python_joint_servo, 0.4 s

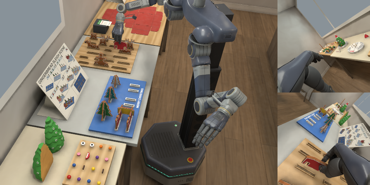R joints 88 82 -107 74 126 -69 -93, 385 -438 956, 0 0 -100, 38 93 0, 0, tips 15 36 124, 16 54 126, 7 44 69, -10 42 61, -22 40 55. L joints 91 44 2 92 50 -89 -37, 233 696 1170, 39 27 -88, -73 -49 -48, 96, tips 15 12 123, 21 -106 124, 4 -106 125, -13 -107 122, -28 -104 102. Torso joints 676. Base. Camera 726 1422 2128, -20 -73 -66, -97 21 6
right.servo_j([1.535, 1.427, -1.868, 1.295, 2.191, -1.206, -1.632])
right.gripper.move(0.000)
right.move_thumb(0.015, 0.036, 0.124)
right.move_index(0.016, 0.054, 0.126)
right.move_middle(0.007, 0.044, 0.069)
right.move_ring(-0.010, 0.042, 0.061)
right.move_little(-0.022, 0.040, 0.055)
left.servo_j([1.594, 0.770, 0.043, 1.610, 0.873, -1.558, -0.652])
left.gripper.move(0.096)
left.move_thumb(0.015, 0.012, 0.123)
left.move_index(0.021, -0.106, 0.124)
left.move_middle(0.004, -0.106, 0.125)
left.move_ring(-0.013, -0.107, 0.122)
left.move_little(-0.028, -0.104, 0.102)
torso.move(0.676)
base.move(0.000, 0.000, 0.000)

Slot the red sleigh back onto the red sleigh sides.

right.servo_j([1.506, 1.530, -1.846, 1.560, 2.199, -1.080, -1.366])
right.move_thumb(0.016, 0.043, 0.123)
right.move_index(0.017, 0.048, 0.125)
right.move_little(-0.021, 0.040, 0.055)
left.servo_j([1.594, 0.765, 0.043, 1.610, 0.873, -1.555, -0.655])
torso.move(0.677)
base.move(0.000, 0.000, 0.001)
